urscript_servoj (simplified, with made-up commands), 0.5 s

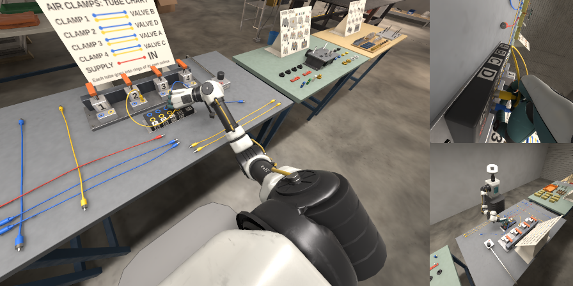R joints 33 25 95 74 -67 -113, 651 -236 52, 88 14 -44, -14 99 5, 0, tips 17 35 107, 19 57 109, 7 44 62, -10 43 55, -22 42 50. Torso joints 266. Base. Camera 102 -50 503, 43 -38 -82, -59 -80 6
servoj([0.5766, 0.4409, 1.6617, 1.2922, -1.1740, -1.9679])
rq_move(254)
set_thumb([0.017, 0.035, 0.107])
set_index([0.019, 0.057, 0.109])
set_middle([0.007, 0.044, 0.062])
set_ring([-0.010, 0.043, 0.055])
set_little([-0.022, 0.042, 0.050])
set_torso([0.266])
set_base([0.000, 0.000, 0.0000])

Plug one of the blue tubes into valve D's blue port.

servoj([0.5732, 0.4406, 1.6664, 1.2878, -1.1711, -1.9672])
rq_move(255)
set_thumb([0.020, 0.055, 0.094])
set_index([0.023, 0.037, 0.095])
set_middle([0.007, 0.045, 0.063])
set_base([0.000, 0.000, 0.0003])
